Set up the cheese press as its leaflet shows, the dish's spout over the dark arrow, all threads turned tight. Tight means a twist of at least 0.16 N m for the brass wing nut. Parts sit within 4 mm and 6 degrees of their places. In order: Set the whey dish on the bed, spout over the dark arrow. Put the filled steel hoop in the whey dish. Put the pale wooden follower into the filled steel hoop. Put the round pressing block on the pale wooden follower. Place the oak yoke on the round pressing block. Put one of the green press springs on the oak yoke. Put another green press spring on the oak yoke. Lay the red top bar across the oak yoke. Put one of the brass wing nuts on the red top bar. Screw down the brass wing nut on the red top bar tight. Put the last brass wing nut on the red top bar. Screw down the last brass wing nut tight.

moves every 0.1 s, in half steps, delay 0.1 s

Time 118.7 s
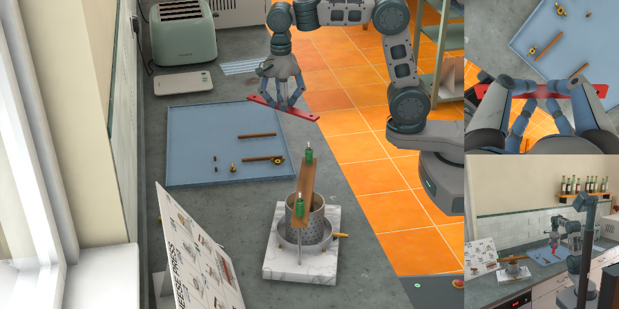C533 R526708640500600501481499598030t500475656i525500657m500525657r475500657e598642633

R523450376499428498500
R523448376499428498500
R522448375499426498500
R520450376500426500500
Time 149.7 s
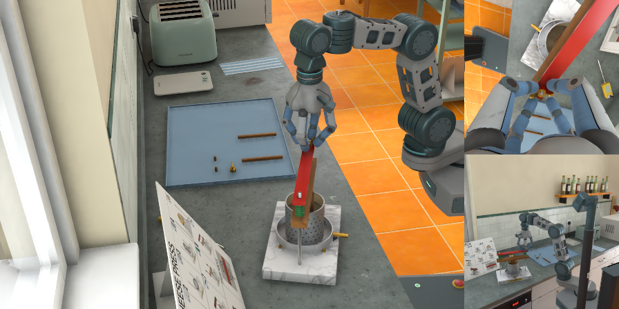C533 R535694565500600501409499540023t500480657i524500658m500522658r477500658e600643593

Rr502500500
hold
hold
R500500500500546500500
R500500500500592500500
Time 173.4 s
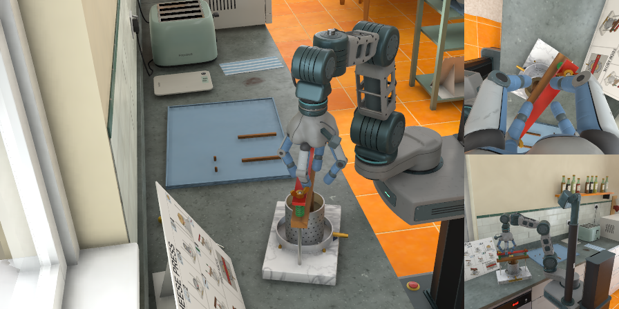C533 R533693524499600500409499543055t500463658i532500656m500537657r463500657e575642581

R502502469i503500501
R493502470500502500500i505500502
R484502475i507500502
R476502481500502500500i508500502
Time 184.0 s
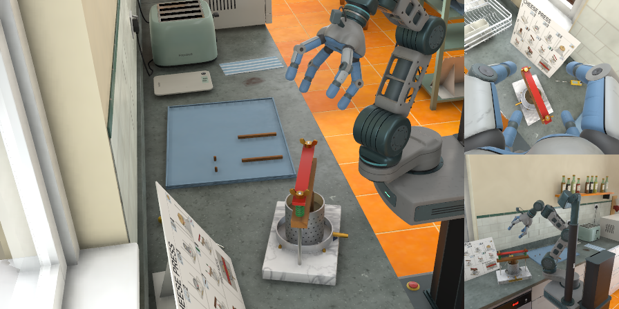C533 R538650545450574456470533589120t500430657i569500657m500569657r431500657e611648611

hold
hold
hold
hold
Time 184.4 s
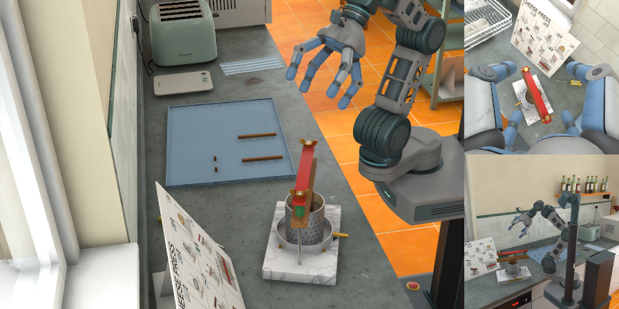C533 R538650545450574456470533589120t500430657i569500657m500569657r431500657e611648611

done
